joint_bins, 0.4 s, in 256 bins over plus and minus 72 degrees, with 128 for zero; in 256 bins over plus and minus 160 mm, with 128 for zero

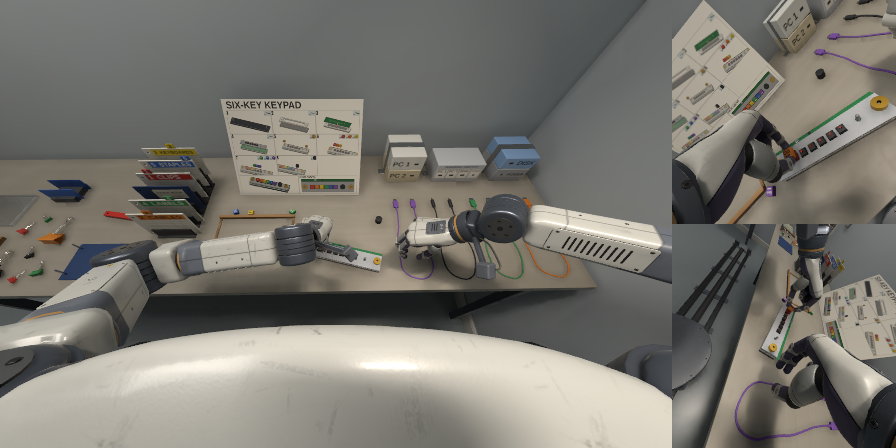R joints 67 76 -96 129 83 -38 -25, 361 -199 93, 0 0 -100, 29 96 0, 22, tips 15 29 124, 24 65 125, 6 66 125, -10 40 66, -21 39 59. L joints 42 32 -78 127 14 -87 69, 406 35 61, 0 0 -100, -97 25 0, 4, tips 15 -33 124, 16 -59 125, 7 -45 63, -10 -43 56, -22 -42 51. Torso joints 732. Base. Head 0 58. Camera 119 0 629, 53 0 -85, 0 -100 0

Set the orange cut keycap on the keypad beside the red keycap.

128 128 128 128 128 128 128 57 128 128 128 128 128 128 128 128 128 128 128 128 128 128 128 128 126 128 128 128 126 129 0 128 128 128 128 128 128 128 128 128 128 128 128 128 128 128 128 128 128 128 128 128
